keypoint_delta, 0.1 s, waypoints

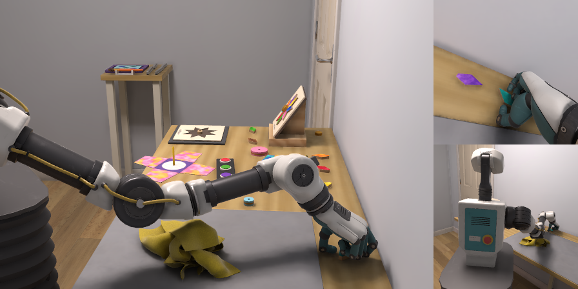R 262 576 917, 4 99 12, 96 0 -30, 22, tips 17 21 106, 17 73 107, 6 44 74, -10 40 66, -21 39 60. Base. Camera 568, 0 33 94, 100 1 0

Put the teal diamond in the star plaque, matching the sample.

R501502500493499502502500499t500500500i499499500m500500499r500500499l500500499 B501500500
